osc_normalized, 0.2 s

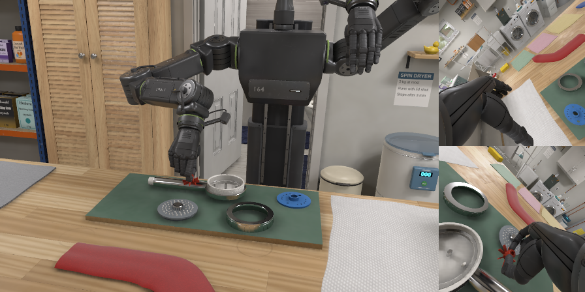R 589 -183 61, 0 -1 -100, 100 -2 0, 4, tips 15 26 90, 16 48 92, 5 38 53, -8 35 48, -18 35 43. L 548 154 334, 0 0 -100, -100 0 0, 81, tips 13 10 103, 18 -89 104, 3 -90 105, -11 -90 102, -24 -88 86. Camera 1423 20 446, -93 -15 -33, -17 99 2

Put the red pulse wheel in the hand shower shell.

[-0.112, 0.213, -0.005, 0.000, 0.000, 0.000, 0.99, 0.000, 0.006, -0.006, 0.000, -0.006, -0.006, 0.000, 0.000, 0.000, 0.000, 0.000, 0.000, 0.000, 0.000, 0.000, 0.000, 0.003, 0.000, 0.000, 0.000, 0.000, -1.00, 0.000, 0.000, 0.000, 0.000, 0.000, 0.000, 0.000, 0.000, 0.000, 0.000, 0.000, 0.000, 0.000, 0.000, 0.000]
